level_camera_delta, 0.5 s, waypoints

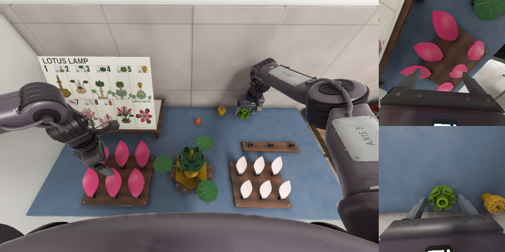R 298 614 533, -1 99 10, -100 0 -6, 80. L -297 509 215, 0 100 0, 49 0 -87, 104. Base. Head 0 54. Camera 627, 0 81 58, 100 0 0

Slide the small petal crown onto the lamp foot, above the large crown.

R500502500500501500460 L500500499500500500500 B500500500 E500500
